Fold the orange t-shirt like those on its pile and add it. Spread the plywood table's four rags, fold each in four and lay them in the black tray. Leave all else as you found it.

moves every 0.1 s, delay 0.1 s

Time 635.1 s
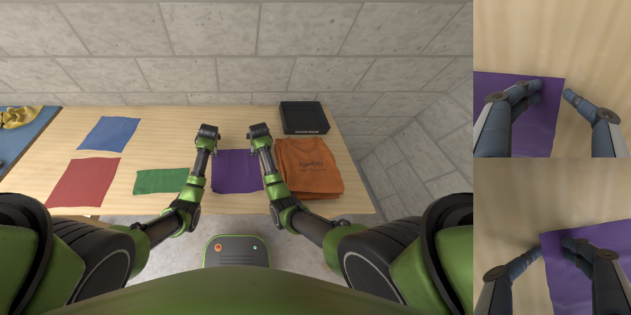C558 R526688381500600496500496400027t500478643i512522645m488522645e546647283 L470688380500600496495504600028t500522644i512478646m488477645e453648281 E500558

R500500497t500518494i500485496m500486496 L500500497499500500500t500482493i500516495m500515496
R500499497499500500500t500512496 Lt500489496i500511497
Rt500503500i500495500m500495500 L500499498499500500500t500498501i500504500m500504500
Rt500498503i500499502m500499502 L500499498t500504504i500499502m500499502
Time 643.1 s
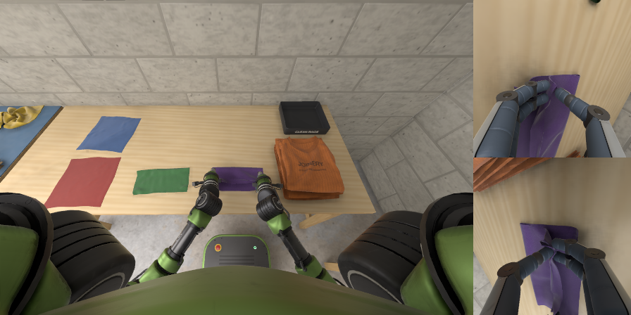C558 R529684330497587549501549413000t500492643i512509645m488509645e575648213 L473684334498587549494451587012t500515645i512486646m488486646e428650220 E500558

R500499494493500499500i500505500 L500499494493500499500t500503500i500497500m500497500
R501499492492500499500t500497500i500504500m500504500 L500499492492500499500t500502500
R501499489491500500500t500497500i500503500m500503500 L500499489491500499500t500503500i500497500m500496500
R501499485490500500500i500503500 L501500483490500500500
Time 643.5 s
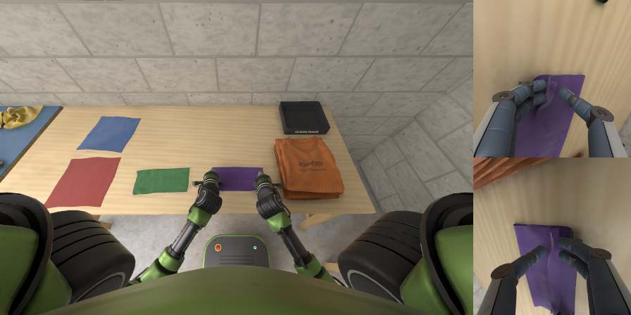C558 R529684327498591541501541409020t500481646i512518647m488518647e574649214 L474684331498591541494459591020t500519646i512482647m488482647e430651221 E500558

R500500481489500500500t500498500m500502500 L501500477489500500500t500502500i500498500
R500501478489500499500i500502500 L502500473489500500500i500498500
R501501476489500499500t500499500m500502500 L502500470489500499500t500501500m500499500
R501500475490500499500 L502500469489500499500t500501500
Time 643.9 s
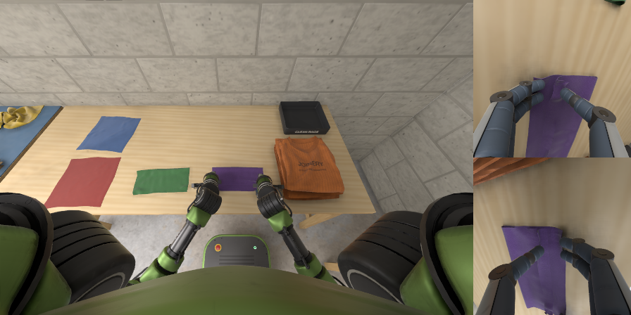C558 R529684322498595532501532405025t500479646i512520647m488520647e574649214 L474684326498595532494468594024t500521646i512480647m488480647e429651220 E500558

R502499475490500499500 L501500469489500499500
R502496475490500499500 L501497470490500500500
R501494476491500500500 L502493472492500500500
R501491480493500500500 L502490477493500500500
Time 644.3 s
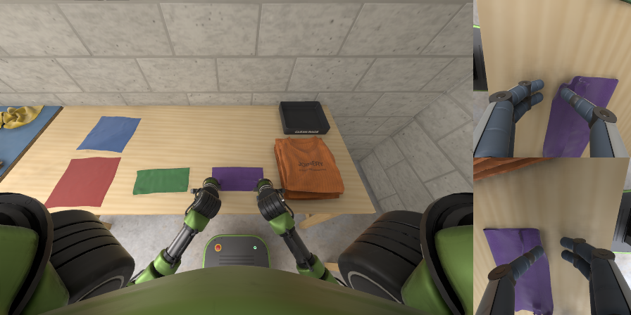C558 R530684315499598522501522402026t500478646i512521647m488521647e576648213 L474684316499598521493479598026t500522646i512479647m488479647e426650219 E500558

R501490485494500500500 L501490482494500500500
R501492491
L500496494
hold
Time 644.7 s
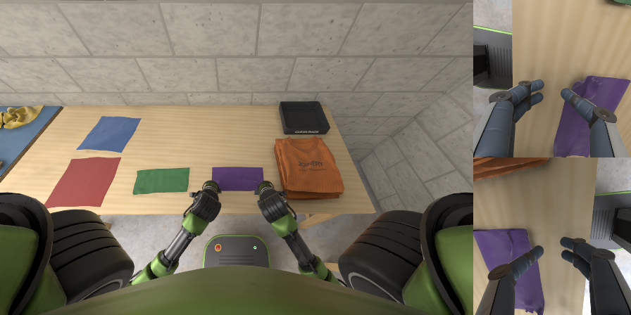C558 R530682309499599515501515401026t500478646i512521647m488522647e577648213 L475682310499599515494485599026t500522646i512479647m488479647e424649219 E500558

hold
hold
R499496500499500500500t500499500i500501500 L499494500500496499500i500499500m500499500
R499491501497500500500t500498500i500502500m500501500 L497489502499492498500t500502500i500498500m500498500
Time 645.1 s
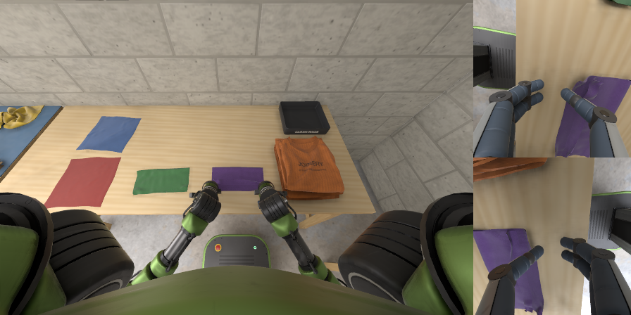C558 R530681309499599514501514401026t500478646i512521647m488522647e577648213 L475681309499599514493486599026t500522646i512479647m488479647e424649219 E500558

R497486505495501500500 L490481505499486498500
R496484509493502499500t500497500i500502500m500502500 L482477509498481497500t500503500i500498500m500498500
R494487513492503499500i500502500 L474476512498478497500i500498500
R493490516491503499500i500502500m500502500 L469479513497477497500t500502500i500498500m500498500
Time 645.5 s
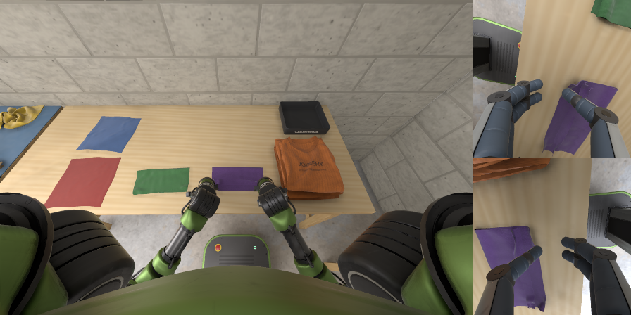C558 R529677310499600509500509400031t500476646i512523647m488523647e573650217 L471675311500599512478488597031t500525646i512477647m488477647e427650221 E500558

R492494518492503500500 L464483513497477498500
R491497519492502500500t500498500i500502500m500503500 L459487513498476498500t500502500i500498500m500498500
R489498522492502500500 L452490514498476498500
R488499524492502500500t500498500i500502500 L446491515498476499500t500502500i500498500m500498500
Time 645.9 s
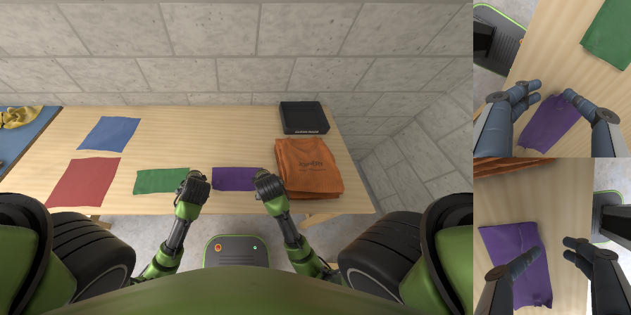C558 R527676316500600500497500400034t500474646i512525647m488525647e566654228 L460670315500600509454492589035t500527646i512475647m488475647e434652223 E500558

R487499526493502500500 L441492516498477499500
R487499525493501500500t500499500i500502500m500501500 L437493516499478499500i500498500m500498500
R488500524494501500500 L435494516499478499500
R489500522494502500500 L434495515499478499500
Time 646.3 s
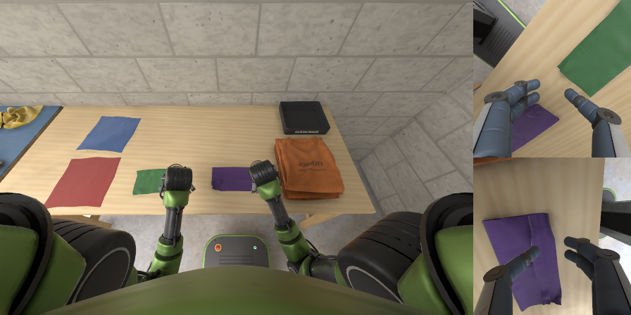C558 R523675324500600490495490401038t500472646i512527647m488527647e557656243 L439668321501600507431495573038t500528646i512473647m488473647e444654228 E500558

R491500519493502500500 L435495514498478499500
R492500515494502500500 L436496513498477499500
R495501510495501500500 L437498512498477499500
R497503507 L437500511498476499500
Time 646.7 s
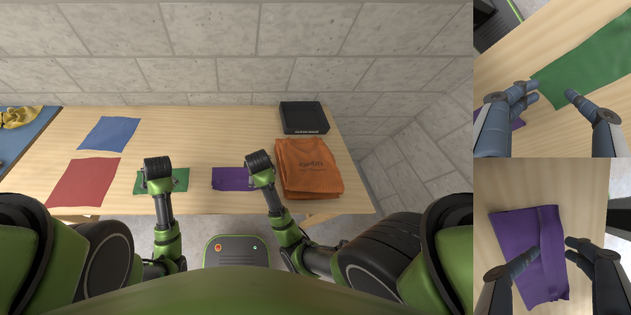C558 R520676329500599484493484401038t500472646i512528647m488527647e554656250 L422667325501600505417498556039t500528646i512472647m488473647e447655237 E500558

R498506504 L438502510497476498500
R499508503 L439503510497476498500
R499511503 L440505509497476497500
R499514502 L440507509498476498500
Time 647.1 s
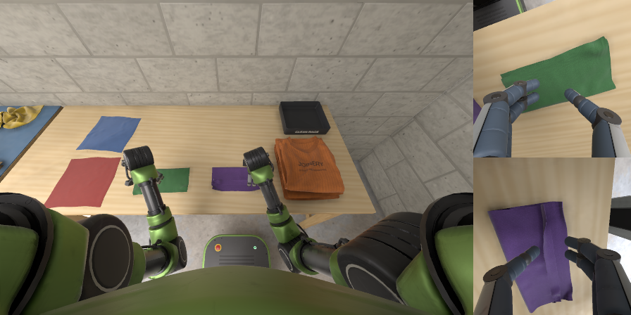C558 R519678331500598482493482402038t500472646i512528647m488527647e552655252 L402668328503600503406502533039t500528646i512472647m488473647e444656250 E500558

R499516502 L441509508498476498500
R500517501 L444511507497477498500
R500516500 L452510505498480498500
R501513499 L462508503498484498500
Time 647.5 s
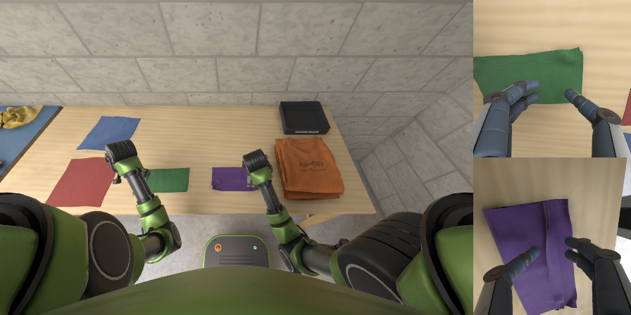C558 R519683332500598482493482402038t500472646i512528647m488527647e553655251 L384671331506600501400506508039t500528646i512472647m488473647e437654261 E500558

R501508499 L476505501499490499500
hold
hold
hold
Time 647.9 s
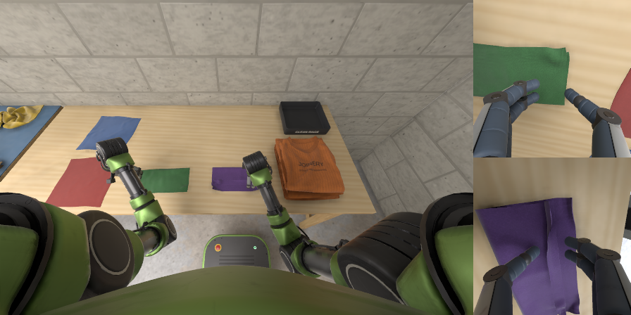C558 R519685332500598482493482402038t500472646i512528647m488527647e554656250 L376673332507600500400507497039t500528646i512472647m488473647e432652266 E500558

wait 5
L501498499
hold
hold
R500500497
R500500494
R500499490
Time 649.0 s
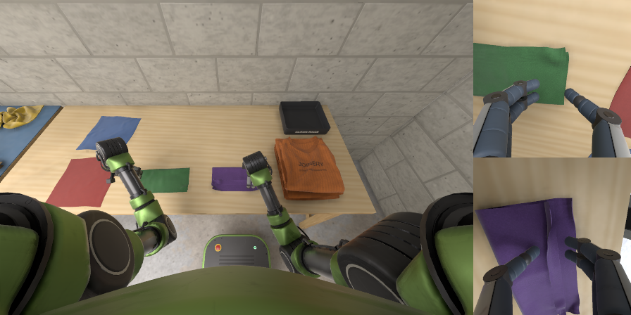C558 R519686331500598482493483402038t500472646i512528647m488527647e554656250 L376673332507600500400507497039t500528646i512472647m488473647e432652266 E500558

R500499487
R500499485
R499500484
R498500484
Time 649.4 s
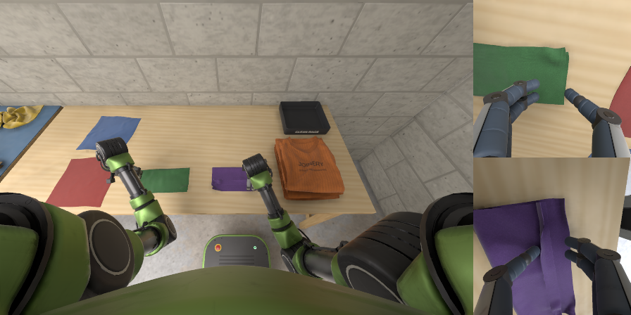C558 R519685328500598483493483402038t500472646i512528647m488527647e555656248 L376673332507600500400507497039t500528646i512472647m488473647e432652267 E500558

R497500484
R495499485
R493499486
R493499489
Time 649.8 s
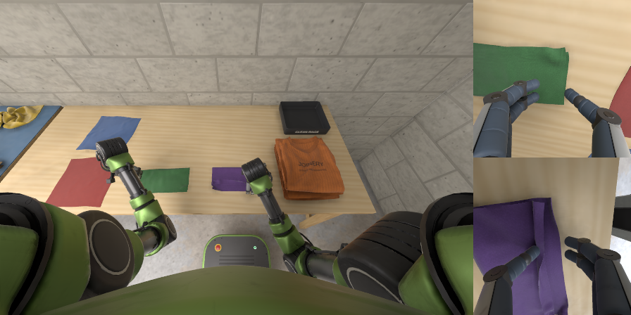C558 R518685324500598483493483402038t500472646i512528647m488527647e556656244 L376673332507600500400507497039t500528646i512472647m488473647e432652267 E500558

R494499492
R496499495
hold
hold
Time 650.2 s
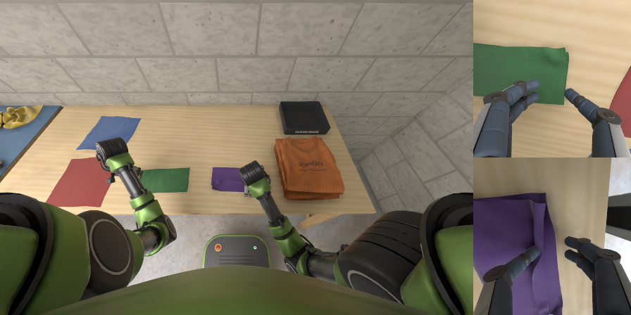C558 R516685321500598483493483402039t500472646i512528647m488527647e557656243 L376673332507600500400507497039t500528646i512472647m488473647e432652267 E500558

hold
hold
R497499498
R493499497
R488500496
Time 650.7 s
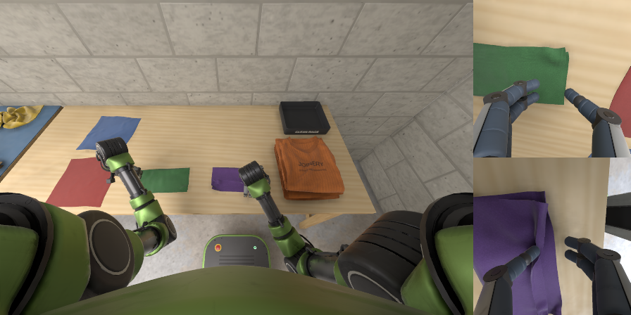C558 R515685320500598483493483402039t500472646i512528647m488527647e557656244 L376673332507600500400507497039t500528646i512472647m488473647e432652267 E500558

R483500495
R480500495
R478499496
R478499497
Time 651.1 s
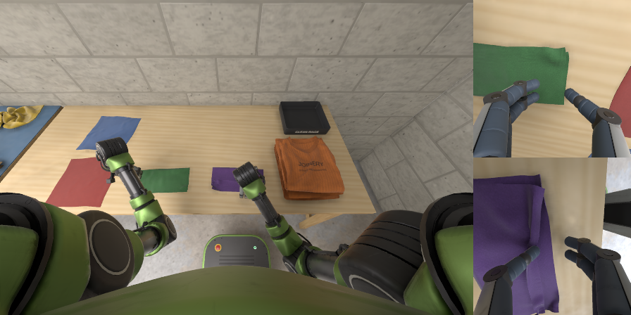C558 R510685319500598483493483402039t500472646i512528647m488527647e556656245 L376673332507600500400507497039t500528646i512472647m488473647e432652267 E500558

R478499498
R478500499
R478500499
R478500500
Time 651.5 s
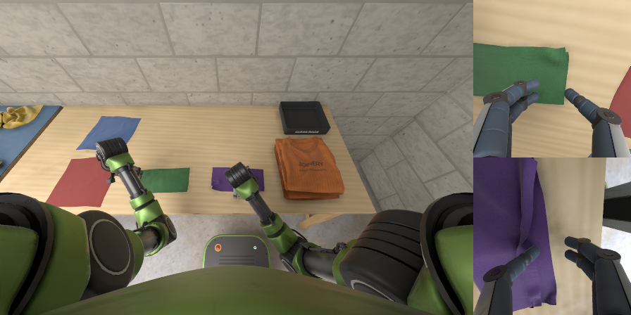C558 R503685319500598483493483402039t500472646i512528647m488527647e554656248 L376673332507600500400507497039t500528646i512472647m488473647e432652267 E500558

R478499500
R478499500
R478499500
R478499500
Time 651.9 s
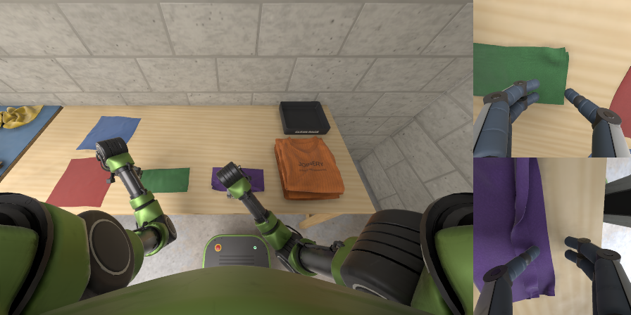C558 R495685319500598482493483402039t500472646i512528647m488527647e549655252 L376673332507600500400507497039t500528646i512472647m488473647e432652267 E500558

R478499500
R478499500
R478500500
R478500500
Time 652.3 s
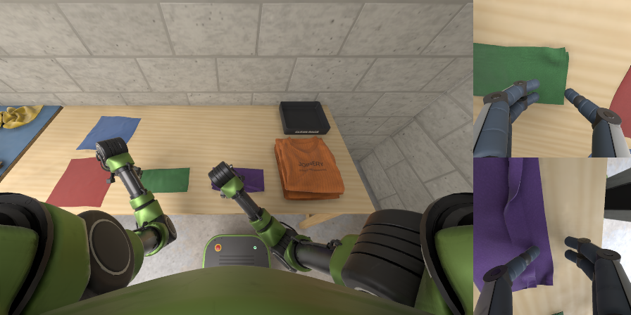C558 R488685320500598482493482402039t500472646i512528647m488527647e546655254 L376673332507600500400507497039t500528646i512472647m488473647e432652267 E500558

R478500500
R478499499
R478499499
R478499497
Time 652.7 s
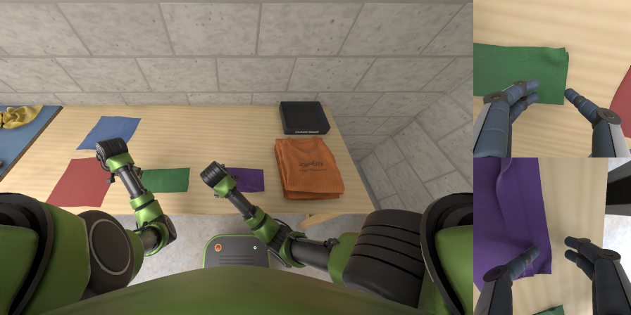C558 R480685320500598482493482402039t500472646i512528647m488527647e541654258 L376673332507600500400507497039t500528646i512472647m488473647e432652266 E500558

R479499495
R482498491
R485497486
R490497482
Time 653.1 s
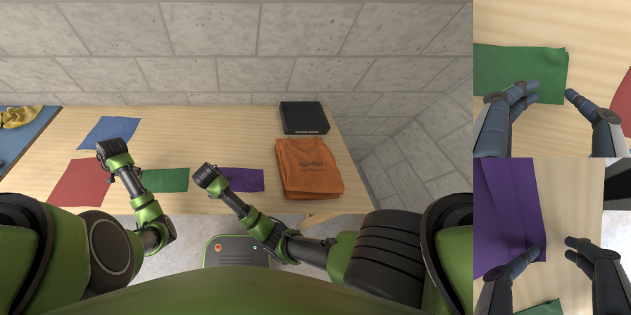C558 R475685318500598482493483402039t500472646i512528647m488527647e538653259 L376673332507600500400507497039t500528646i512472647m488473647e432652266 E500558

R494496480
R498497481
R500497484
hold
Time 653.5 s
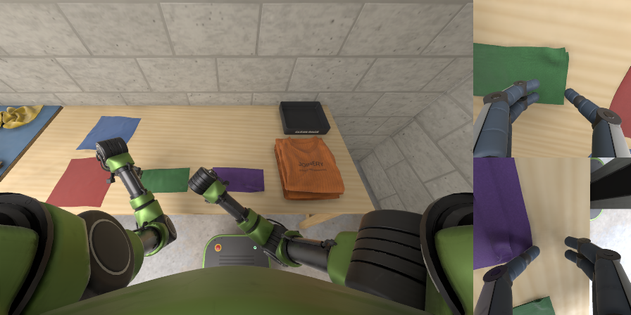C558 R472684313500598483493483402039t500472646i512528647m488527647e538653258 L376673332507600500400507497039t500528646i512472647m488473647e432652267 E500558

hold
R501499497
hold
hold
hold
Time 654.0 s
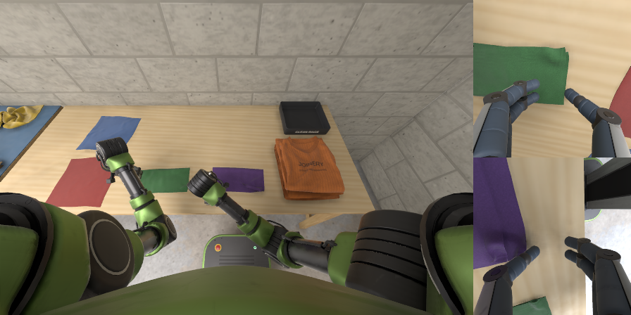C558 R472684311500598482493482402039t500472646i512528647m488527647e539653257 L376673332507600500400507497039t500528646i512472647m488473647e432652267 E500558

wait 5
R503493500
R505487503501499500500
R508481511502498500500
R510480520502497500500
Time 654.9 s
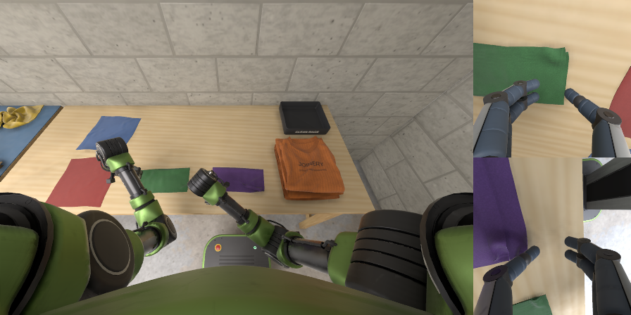C558 R473682311500599483494483402039t500472646i512528647m488527647e539653257 L376673332507600500400507497039t500528646i512472647m488473647e432652267 E500558

R510484530
R510491537i500499500
R508496541
R508501541
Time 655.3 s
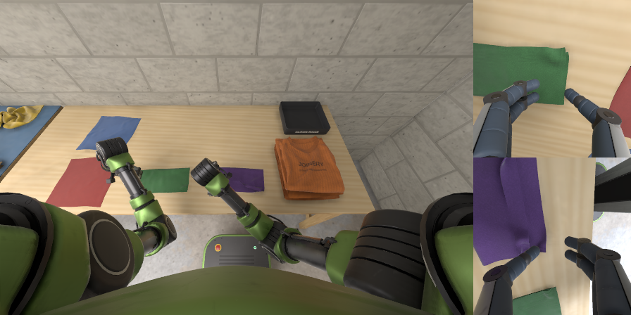C558 R476677321500599484496484401038t500472646i512527647m488527647e537652260 L376673332507600500400507497039t500528646i512472647m488473647e432652267 E500558

R507509535
R506518526
R505523516 L501499499
R503523508
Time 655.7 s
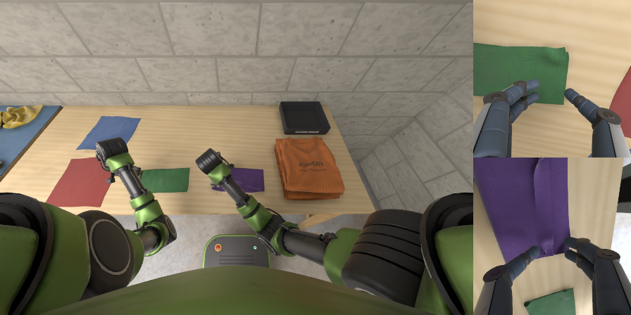C558 R478681331500599484496484401038t500472646i512527647m488527647e535651265 L376673332507600500400507497039t500528646i512472647m488473647e432652266 E500558

R502516503
hold
R501503499
hold
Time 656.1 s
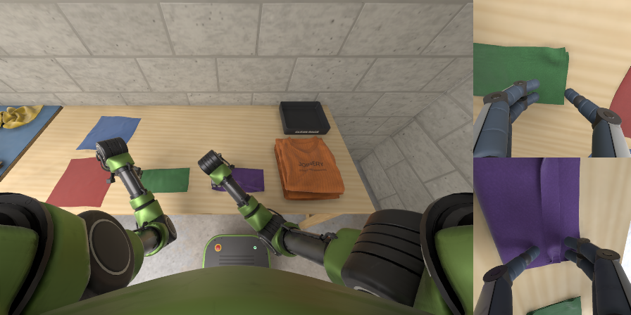C558 R478686333500599484496484401038t500472646i512527647m488527647e536651265 L376673332507600500400507497039t500528646i512472647m488473647e432652266 E500558

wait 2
R501499498t500501500i500499500m500499500
R501500496m500498499
R501500494t500506499i500496499m500495499
R501500492t500504500i500496500
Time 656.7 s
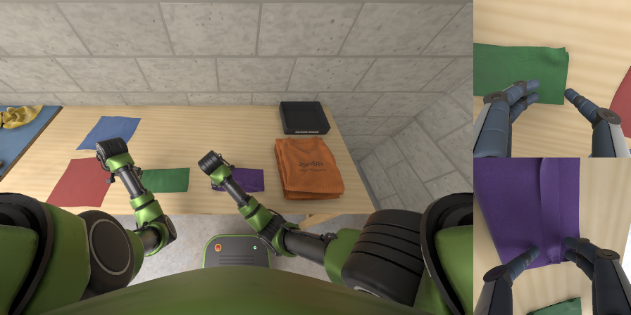C558 R478686333500599484496484401037t500472646i512526647m488526647e536651265 L376673332507600500400507497039t500528646i512472647m488473647e432652266 E500558

R501500492t500506498i500495499m500496499
R501500493t500512496i500490497m500491497
R501500493t500502500i500498500m500499500
R501499494t500506499i500495499m500495500
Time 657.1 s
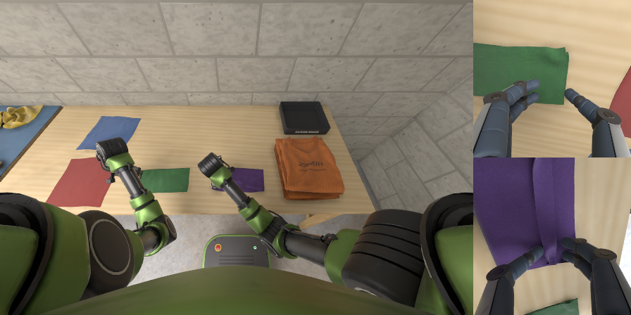C558 R478686331500599484496484401024t500480644i512520646m488521645e537652264 L376673332507600500400507497039t500528646i512472647m488473647e432652266 E500558

R501499495t500498502i500500502m500501502
R501499496t500504499i500497499m500497499
R501500497t500511496i500491497m500491497
Rt500498501i500501500m500500501
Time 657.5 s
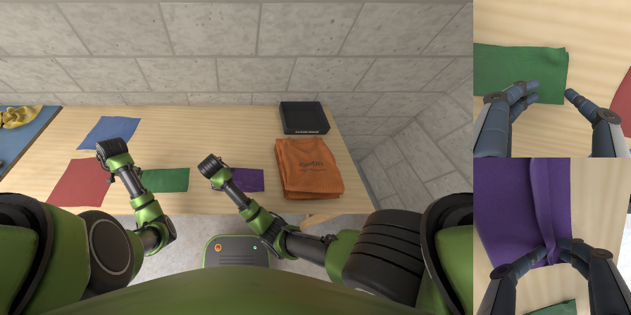C558 R478686329500599484496484401016t500484644i512517646m488517646e537652263 L376673332507600500400507497039t500528646i512472647m488473647e432652266 E500558

hold
Rt500495503i500503502m500504502
R501499498t500503499i500498500m500498499
Rt500501500i500500501m500499500
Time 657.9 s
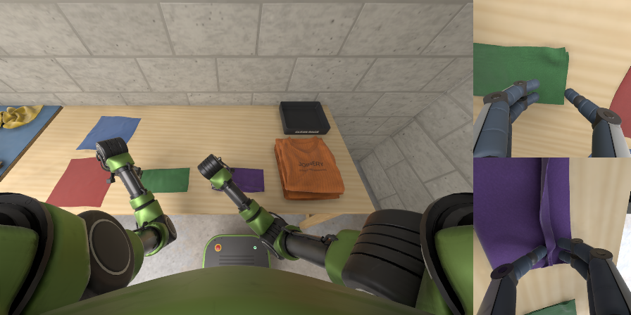C558 R478686329500599484496484401017t500483645i512517646m488517647e537652263 L376673332507600500400507497039t500528646i512472647m488473647e432652266 E500558

R501499498t500507497i500495498m500493498
R501499498t500499501i500499501m500499501
Rt500504499i500496499m500497499
Rt500499502i500500501m500500501
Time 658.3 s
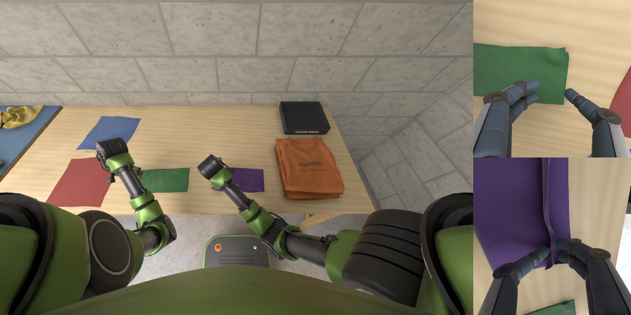C558 R478686329500599484496484401010t500487644i512514646m488513646e538652262 L376673332507600500400507497039t500528646i512472647m488473647e432652266 E500558

Rt500503499i500497499m500496499
Rt500510496i500492497m500491497
Rt500501500i500499500m500499500
Rt500505499i500496499m500497499
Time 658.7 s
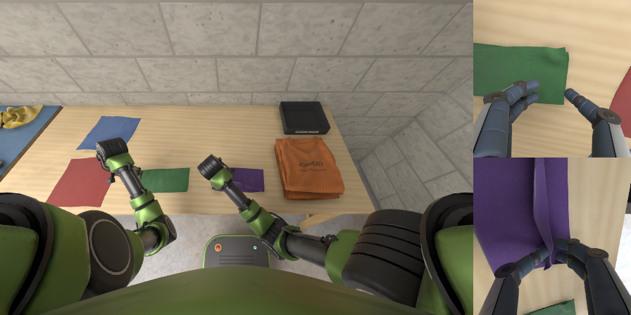C558 R478686329500599484496484401000t500492642i512509644m488508644e538652262 L376673332507600500400507497039t500528646i512472647m488473647e432652266 E500558

R501499498t500496503i500503502m500503502
Rt500504499i500497499m500496499
Rt500509495i500492497m500491497
Rt500496501i500501501m500502501
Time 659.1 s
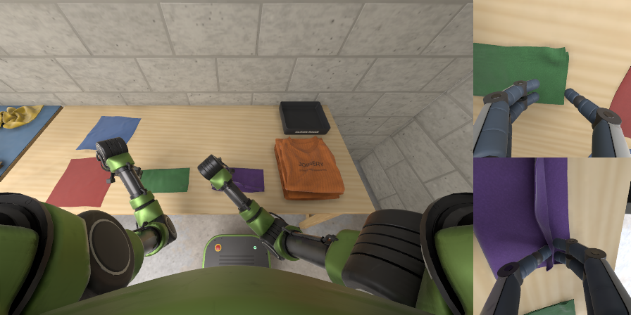C558 R478686328500599484496484401000t500492644i512510645m488509645e538652262 L376673332507600500400507497039t500528646i512472647m488473647e432652266 E500558

Rt500497503i500500502m500499502
Rt500494503i500500502
Ri500497501m500497501
Ri500496500m500495500
